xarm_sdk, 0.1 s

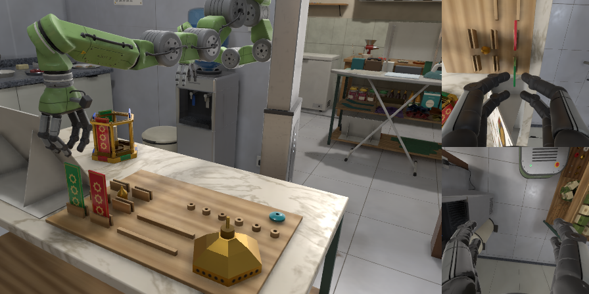R 451 -283 1001, 0 0 -100, 0 100 0, 126, tips 18 -74 147, 18 74 147, -18 74 147, -18 -74 147. L 275 772 1016, 0 -2 -100, 16 99 -2, 18, tips 18 17 147, 18 -17 146, -18 -17 146, -18 17 146. Base. Camera -311 1368 1315, 30 -89 -35, -94 -33 3
right.set_servo_cartesian([451.2, -283.0, 1001.2, -180.0, -0.1, 180.0])
right.set_gripper_position(850)
right.move_thumb(18.4, -73.8, 146.7)
right.move_index(18.4, 73.7, 146.7)
right.move_middle(-18.4, 73.7, 146.7)
right.move_ring(-18.4, -73.7, 146.7)
left.set_servo_cartesian([275.2, 771.6, 1016.4, -179.1, 0.1, 170.7])
left.set_gripper_position(121)
left.move_thumb(18.0, 17.0, 146.6)
left.move_index(18.4, -17.1, 146.4)
left.move_middle(-18.4, -17.1, 146.1)
left.move_ring(-18.4, 16.7, 146.1)
base.move(0.0, 0.0, 0.0)

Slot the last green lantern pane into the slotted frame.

right.set_servo_cartesian([451.2, -283.3, 1001.1, -180.0, -0.1, 180.0])
right.move_index(18.4, 73.6, 146.7)
left.set_servo_cartesian([275.9, 770.7, 1001.2, -179.6, 0.1, 170.6])
left.set_gripper_position(120)
left.move_index(18.4, -16.4, 146.4)
left.move_middle(-18.4, -17.2, 146.1)
